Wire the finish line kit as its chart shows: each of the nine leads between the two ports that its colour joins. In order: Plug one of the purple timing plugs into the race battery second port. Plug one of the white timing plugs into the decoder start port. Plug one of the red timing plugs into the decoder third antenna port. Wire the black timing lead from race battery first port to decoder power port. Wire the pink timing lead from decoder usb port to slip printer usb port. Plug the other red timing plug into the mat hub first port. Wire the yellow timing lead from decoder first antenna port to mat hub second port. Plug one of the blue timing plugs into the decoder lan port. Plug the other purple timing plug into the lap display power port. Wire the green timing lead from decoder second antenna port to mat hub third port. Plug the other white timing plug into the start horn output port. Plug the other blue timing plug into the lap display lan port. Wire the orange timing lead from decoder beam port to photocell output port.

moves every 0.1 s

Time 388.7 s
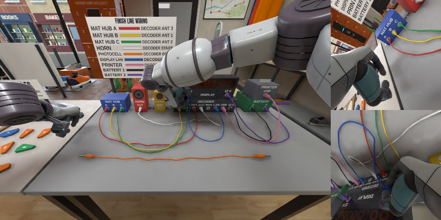C533 R535567390590505544494600503007t525539633i526577635m509556579e574496318 L394583342463592508500509400007t524461633i526423635m508446593e329534233 E500533

R501500491501503497500m500499507
R501500490501504498500t499500500m500500507
R501501491501504498500m500500507
R500501495m500500507
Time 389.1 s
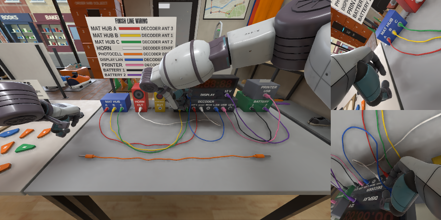C533 R535567387592502540496600504007t524539633i526578635m509555587e573496319 L394583342463592508500509400007t524461633i526423635m508446593e329534233 E500533

Rm500499506
hold
hold
R500500500499500500500t500503500i500496500
Rt500505500i501495500
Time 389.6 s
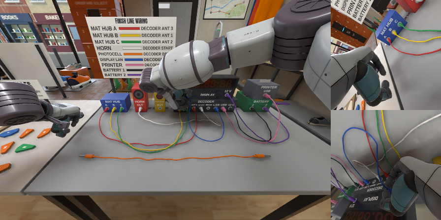C533 R535567387592502540496600504006t524539633i526577635m509554592e573497319 L394583342463592508500509400007t524461633i526423635m508446593e329534233 E500533

Ri501495500
Rt500503500i501495500
R501499500t500498500i500495500
R501499501i500495500
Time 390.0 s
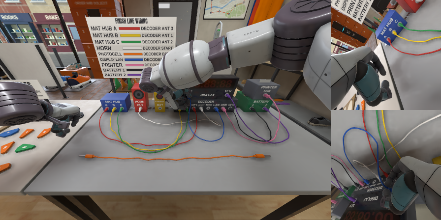C533 R535567387592502540496600503000t524543633i527570636m509554592e573496319 L394583342463592508500509400007t524461633i526423635m508446593e329534233 E500533

R501499502i501495500
R501499503t500505499i500497498e498497499
R501498504t501512496i501492495m500500497
R500498505t502519492i503487492m500499496
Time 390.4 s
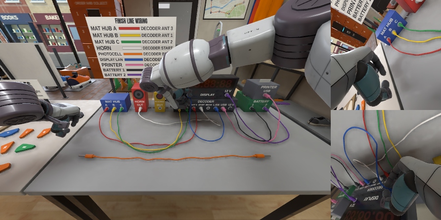C533 R536566387592502540497600503000t524542633i528567634m509554592e573496318 L394583342463592508500509400007t524461633i526423635m508446593e329534233 E500533

R500500506t502519490i503485491
R500501507m500500496
R500501508t503519491m500500496
R500501509m500500496
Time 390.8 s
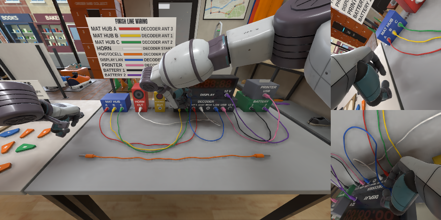C533 R535566388592502540497600503000t525543633i529566634m509554586e572496319 L394583342463592508500509400007t524461633i526423635m508446593e329535234 E500533

R500502510m500500496
R500502511
R500502512t502519490m500500496
hold
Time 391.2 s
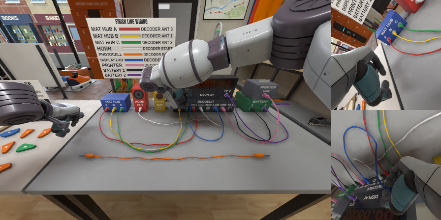C533 R535566389591501541497600503000t525543633i529565633m509554582e572496320 L394583343463592509500509400007t524461633i526423635m508446593e329535234 E500533

Rm500501498
hold
R500501509m500502499
R500501505
